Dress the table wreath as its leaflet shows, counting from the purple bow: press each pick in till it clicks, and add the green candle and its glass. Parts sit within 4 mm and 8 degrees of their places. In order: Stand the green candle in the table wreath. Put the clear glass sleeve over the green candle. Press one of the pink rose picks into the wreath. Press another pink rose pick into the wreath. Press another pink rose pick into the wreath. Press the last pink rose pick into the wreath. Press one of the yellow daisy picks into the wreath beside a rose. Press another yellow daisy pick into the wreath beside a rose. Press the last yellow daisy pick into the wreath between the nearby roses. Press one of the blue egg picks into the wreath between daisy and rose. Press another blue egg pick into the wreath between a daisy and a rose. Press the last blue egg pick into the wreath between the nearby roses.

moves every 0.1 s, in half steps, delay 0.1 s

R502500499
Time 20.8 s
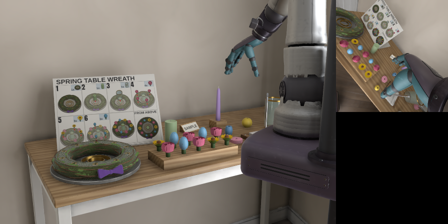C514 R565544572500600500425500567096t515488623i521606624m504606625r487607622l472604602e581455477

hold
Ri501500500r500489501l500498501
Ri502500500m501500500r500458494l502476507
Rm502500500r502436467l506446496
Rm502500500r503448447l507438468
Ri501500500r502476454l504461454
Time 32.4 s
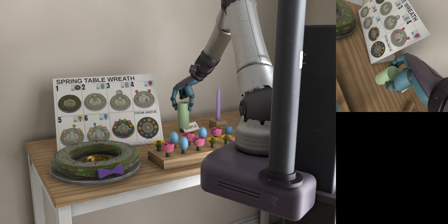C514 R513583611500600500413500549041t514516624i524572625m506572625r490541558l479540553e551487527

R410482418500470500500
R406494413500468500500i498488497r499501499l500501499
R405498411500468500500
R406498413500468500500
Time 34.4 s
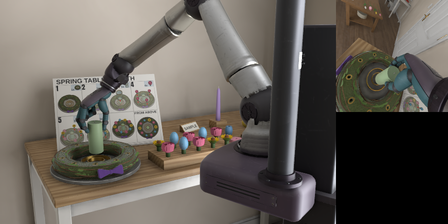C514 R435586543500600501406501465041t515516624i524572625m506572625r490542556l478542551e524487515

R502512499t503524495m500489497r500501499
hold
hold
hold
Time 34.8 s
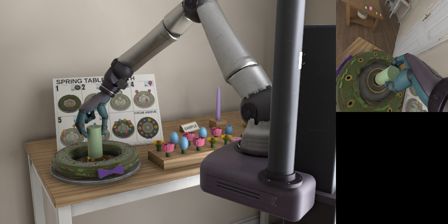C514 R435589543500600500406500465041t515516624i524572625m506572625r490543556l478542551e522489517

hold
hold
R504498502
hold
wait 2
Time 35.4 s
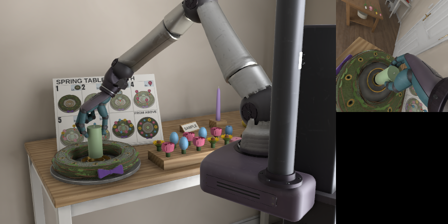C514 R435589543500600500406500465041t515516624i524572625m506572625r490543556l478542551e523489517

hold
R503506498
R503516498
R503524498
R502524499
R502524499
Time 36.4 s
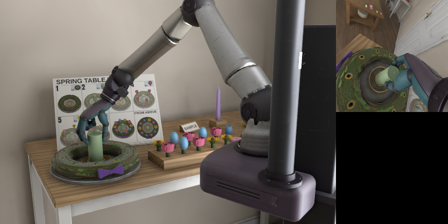C514 R435596543500600500406500465041t515516624i524572625m506572625r490543556l478542551e521491520

Rt501518497i499490498m500492498
Rt500506499i500497499m500497499
R503498498t500499500i500501500m500501500
Rt500497500i500503500m500503500
Rt500496500i500505500m500505500
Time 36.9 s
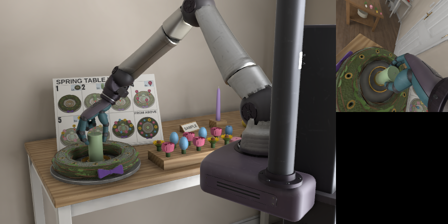C514 R435596543500600500406500465043t515515624i524573625m506572625r490543556l478542551e521491520

R502494499t500485500i500519500m500520500r500499504l500499504
R501476502t500475499i500528500m500529500r500499503l500499503
R504452502t500477498i500527498m500528499r500498507l501498506
R513420508t500487498i500515498m500516499r500499504l500500503
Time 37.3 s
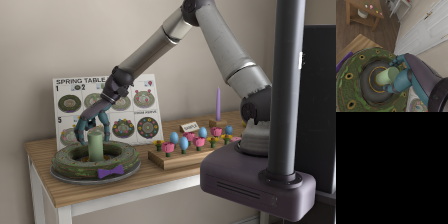C514 R435595543500600500406500465075t515501625i524591626m506590626r490542558l478541553e522491519

R525398517500502500500l500500503
R550398538500512500500r500500502l500500502
R575414554500526500500r500500502e552454459
R597440571500536500500r500500502
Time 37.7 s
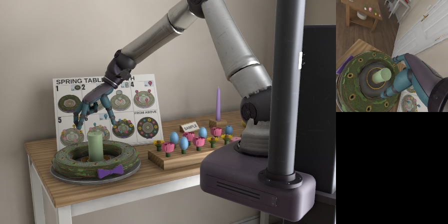C514 R439580545500600500406500467096t515488623i524606624m506606625r490541563l478540557e527485514

R606460576500542500500r500500502l501500501
R610478583500542500500
R610488583500544500500
R613494583500542500500l500499501
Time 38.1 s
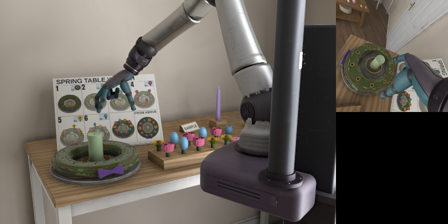C514 R456571558500600500401500489096t515488623i524606624m506606625r490541565l479540559e537478508

R612496581500542500500
R613498583502542499500
R612498581502544499500
R614500580500544500500
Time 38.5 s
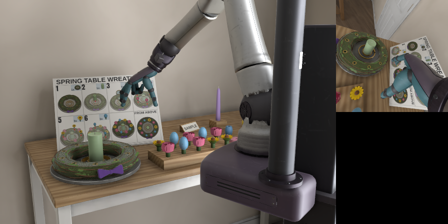C514 R475571573500600500401500514096t515488623i524606624m506606625r490541566l478539560e544476507

R614500580500542500500
R615498579500542500500
R615498579500542500500
R617498575500542500500
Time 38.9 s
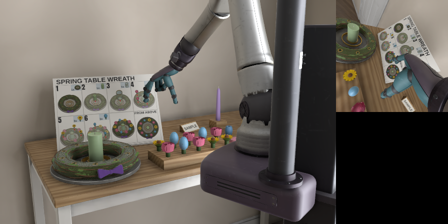C514 R494571587500600500408500539096t515488623i524606624m506606625r490541566l478539560e548475508

R617498575502542499500
R618498572502542499500
R618498570502542499500e506508518
R620498568500544500500
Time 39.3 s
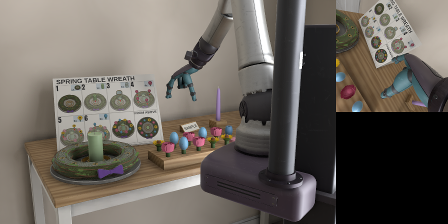C514 R514571600500600500421500561096t515488623i524606624m506606625r490541566l478539560e551476510

R621498567500544500500
R623498566500542500500
R623498563500542500500
R625498562502542499500
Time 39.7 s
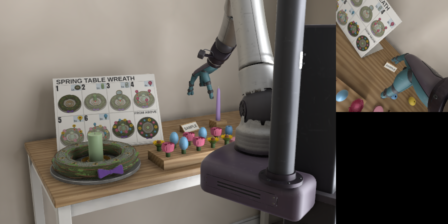C514 R535571612500600500439500579096t515488623i524606624m506606625r490541566l478539560e552478514

R624498560502544499500
R623498559502542499500
R624498558500542500500
R627498555500542500500
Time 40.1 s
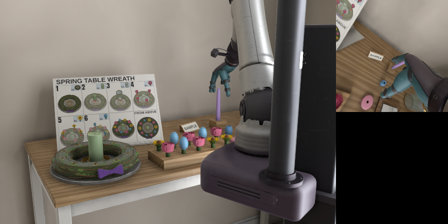C514 R556570623500600500461500592096t515488623i524606624m506606625r490541566l478539560e555482520

R627498555502544499500
R626498554502544499500
R626498554502542499500
R628498552502542499500
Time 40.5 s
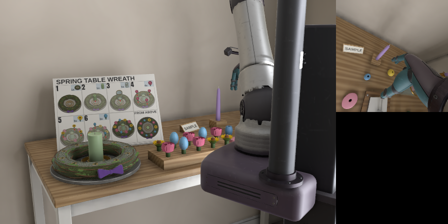C514 R578571633500600500485500599096t515488623i524606624m506606625r490541566l478539560e558488528

R628498552502542499500
R626500554502544499500
R623504553500542500500e532582564
R620510551500540500500
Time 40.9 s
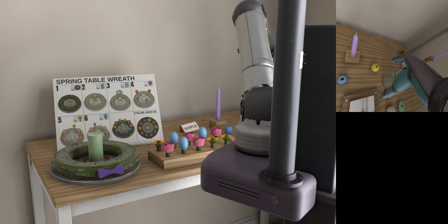C514 R600571643500600500511500599096t515488623i524606624m506606625r490541566l478539560e562498538

R609516547502536499500
R578524532502526499500
R545530517502516499500
R517524503
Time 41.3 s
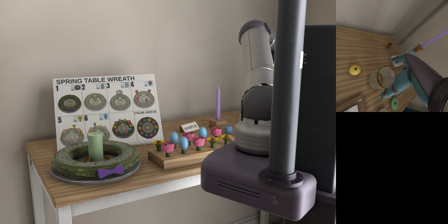C514 R619573652500600500532500595096t515488623i524606624m506606625r490541566l478539560e569513548

hold
hold
hold
hold
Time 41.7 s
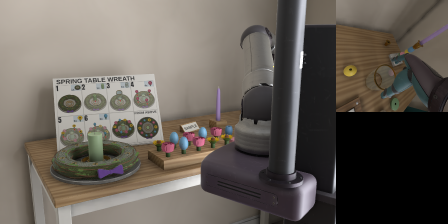C514 R621577652500600500535500594096t515488623i524606624m506606625r490541566l478539560e570515549

hold
hold
R498496497
hold
hold
R499498496
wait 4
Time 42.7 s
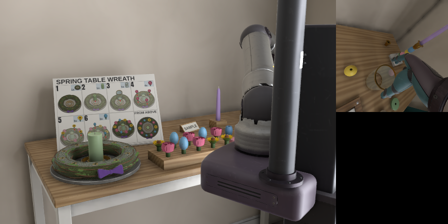C514 R620577652500600500535500594096t515488623i524606624m506606625r490541566l478539560e570515549

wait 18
R500500497
R503512498
R505526496
R506540495
R505546496
R502542496
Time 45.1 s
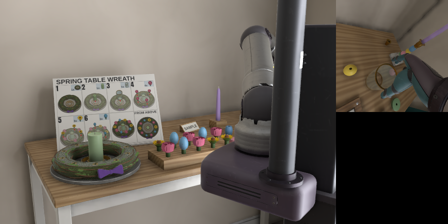C514 R621580652500600500535500594096t515488623i524606624m506606625r490541566l478539560e570516549

R500534497
R499520498
hold
hold
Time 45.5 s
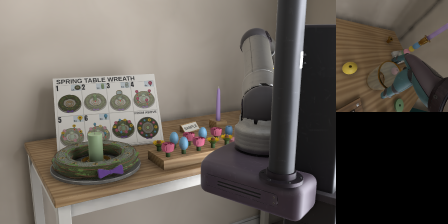C514 R621587652500600500535500594096t515488623i524606624m506606625r490541566l478539560e571518550

hold
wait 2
Rt500510501i499495501m500495500
R500500497
Rt500509501i500494501m500495500
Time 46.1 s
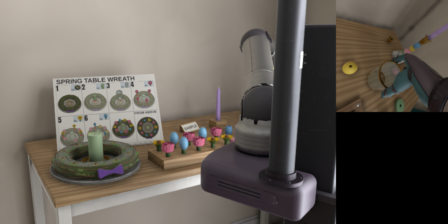C514 R621587652500600500535500594096t515493624i524603625m506604625r490541566l478539560e571518550

Rt500504500i500495500m500495500
Rt500501501i500495500m500495500
Ri500501500m500495500
Rm500495500
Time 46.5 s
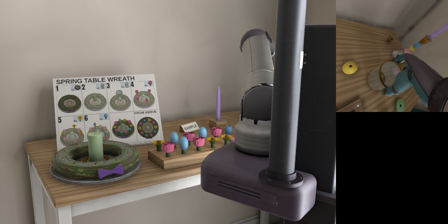C514 R621588652500600500535500594087t515496624i524598625m506598625r490541566l478539560e571518550

Rt500506501i500496501m500498501
Rt500514501i500489501m500495500r500500498l501501498
Rt501523501i499486501m500491500r500500497
Rt501525500i499487501m500488499l501501497
R500494497r500500497
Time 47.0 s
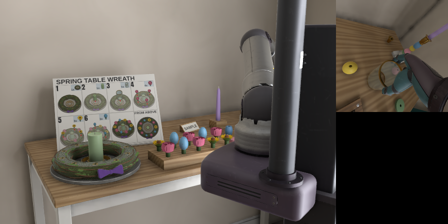C514 R621588652500600500535500594083t515498625i524597625m506597625r490541563l479540557e571518550

R500476497m500489500r500500497l501500498
R499450496l500500498
R495412494r500500497l500500498
R490384490
R478368484r500501497l500501498
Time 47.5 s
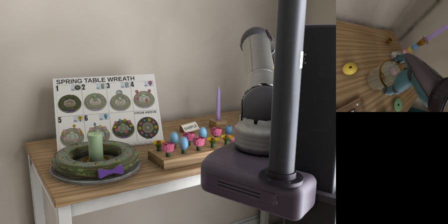C514 R621582652500600500535500594083t515499624i524597625m506596625r490541560l479540555e570516549

R465368476
R447378465500494500500e460434462
R430390455500486500500r500501498l500501498e453426453
R411410446500474500500e449420441
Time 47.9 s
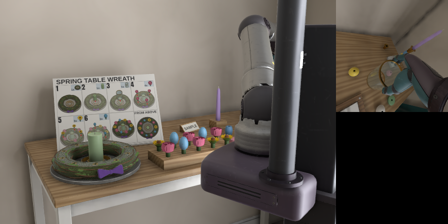C514 R616560649501600500534500594083t515499624i524597625m506596625r490541558l478541553e566506544

R399432437500466500500e453416430
R390456432500462500500e456420423
R386474430500460500500e462426421
R382486428498458501500e468434422
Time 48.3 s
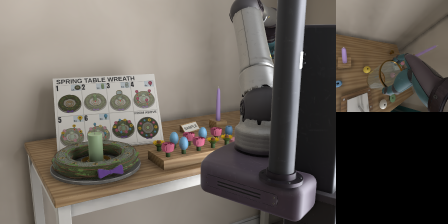C514 R600548639501600501517499598083t515499624i524597625m506596625r490542556l478542551e558491532

R382492428498458501500
R381496426498458501500
R381496426500458500500
R381496426500458500500
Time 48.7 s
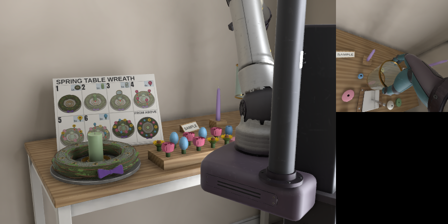C514 R579546627501600500493500600083t515499624i524597625m506596625r490542556l478542551e553481518

R382496428500458500500
R382496428498460501500
R382496428498460501500
R381496429498458501500
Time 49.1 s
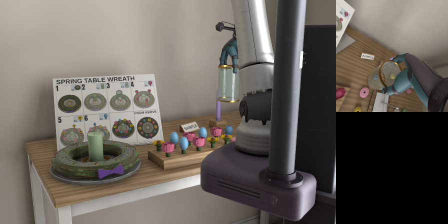C514 R559546615501600501468500595083t515499624i524597625m506596625r490542556l478542551e551474506

R382498428500458500500
R382498428500458500500
R382498428500458500500
R382496428498460501500
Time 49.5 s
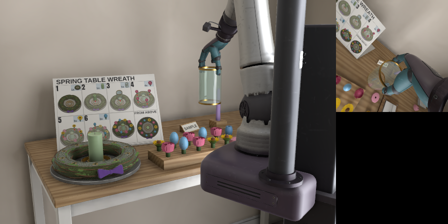C514 R538546603501600501446500584083t515499624i524597625m506596625r490542556l478542551e551471497

R383496429498460501500
R383496429500460503500
R383496429501458502500
R382498428500458500500
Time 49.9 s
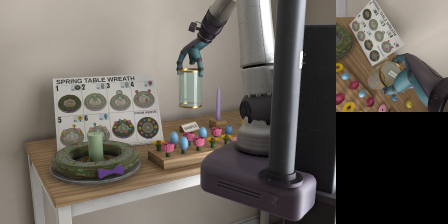C514 R518546591501600500427500569083t515499624i524597625m506596625r490542556l478542551e551469491

R382498428500458500500
R383498429498460501500
R383496429498460501500
R383496429498460501500
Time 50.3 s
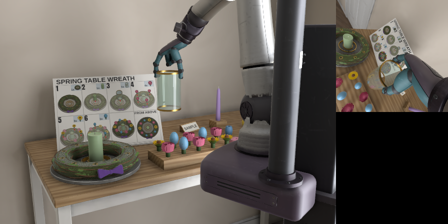C514 R497546579501600501413500549083t515499624i524597625m506596625r490542556l478542551e550469488

R383496429500458500500
R383498429501458502500
R383498429501458502500
R383498429500460503500
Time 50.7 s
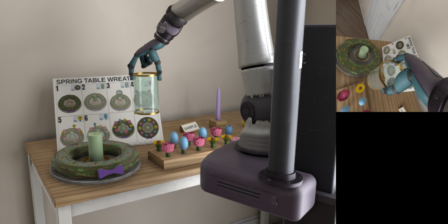C514 R477546567501600501403500526083t515499624i524597625m506596625r490542556l478542551e546469490

R383498429498460501500
R383502429500460500500
R383508429500458500500e444522529
R386520430500458500500
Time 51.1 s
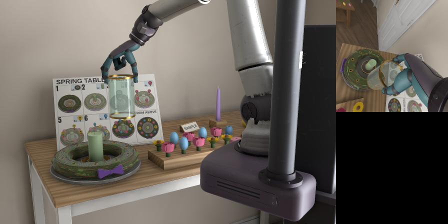C514 R456547555500600500400500502083t515499624i524597625m506596625r490542556l478542551e540472494

R395536435498460501500
R424568454498472501500
R458598474
R486618491
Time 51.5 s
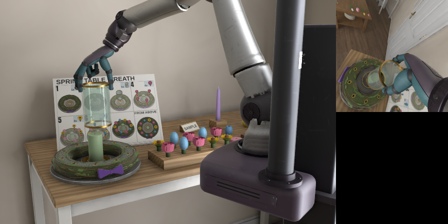C514 R437553544501600500402501479083t515499624i524597625m506596625r490542556l478542551e530477500

R500618497501500502500
R503596500
R504568499
R503534500
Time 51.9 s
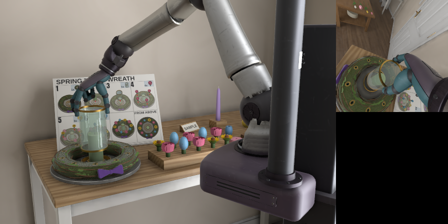C514 R435573543500600500403500477083t515499624i524597625m506596625r490542556l478542551e525481506

R504514499
hold
hold
hold
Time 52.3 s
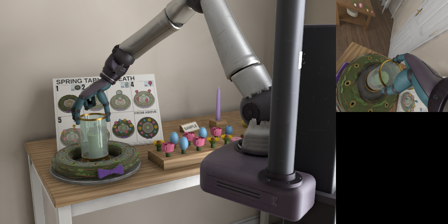C514 R435578543500600501403500477083t515499624i524597625m506596625r490542556l478542551e524482508

hold
hold
R503496500
R504496502
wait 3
